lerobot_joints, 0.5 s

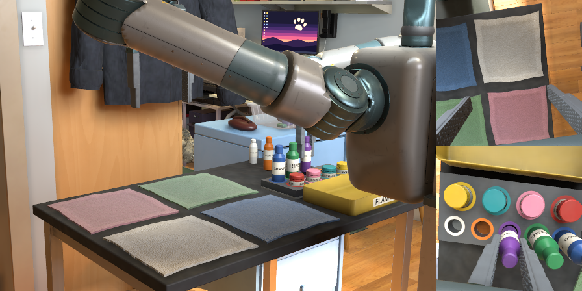R joints 102 46 -106 114 -85 80 -112, 551 -236 850, 0 -1 -100, 2 100 -1, 30. L joints 136 59 -111 116 118 -97 54, 473 340 1074, 0 0 -100, 0 100 0, 128. Torso joints 591. Base. Camera -639 1108 1274, 75 -63 -22, -64 -77 1
{"right_j1.pos": 102.3, "right_j2.pos": 46.2, "right_j3.pos": -105.9, "right_j4.pos": 114.3, "right_j5.pos": -85.4, "right_j6.pos": 80.3, "right_j7.pos": -112.0, "right_grip.pos": 24, "left_j1.pos": 136.0, "left_j2.pos": 59.0, "left_j3.pos": -111.4, "left_j4.pos": 115.5, "left_j5.pos": 118.4, "left_j6.pos": -97.3, "left_j7.pos": 54.0, "left_grip.pos": 100, "t1.pos": 591.0, "forward.pos": 0.0, "left.pos": 0.0, "turn_left.pos": 0.0}

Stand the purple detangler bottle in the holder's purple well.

{"right_j1.pos": 101.0, "right_j2.pos": 46.0, "right_j3.pos": -106.3, "right_j4.pos": 114.2, "right_j5.pos": -86.8, "right_j6.pos": 79.4, "right_j7.pos": -111.8, "right_grip.pos": 21, "left_j1.pos": 136.0, "left_j2.pos": 59.0, "left_j3.pos": -111.4, "left_j4.pos": 115.5, "left_j5.pos": 118.4, "left_j6.pos": -97.3, "left_j7.pos": 54.0, "left_grip.pos": 100, "t1.pos": 591.0, "forward.pos": 0.2, "left.pos": 0.0, "turn_left.pos": 0.0}
